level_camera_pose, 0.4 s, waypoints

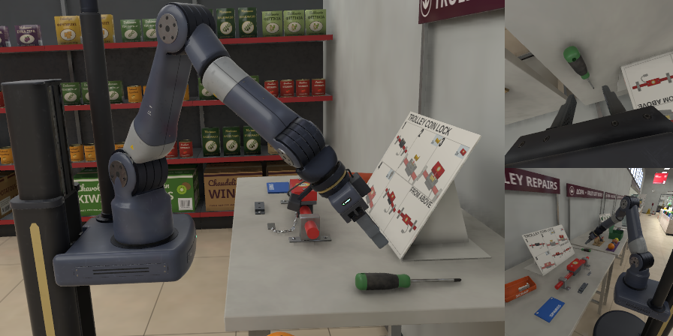R 216 326 815, 62 79 2, 0 -2 100, 52. Base. Camera 432, -1 23 97, 100 4 0
R554581454562579502500498600052 B500500500

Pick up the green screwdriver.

R554593453562578501499499600052
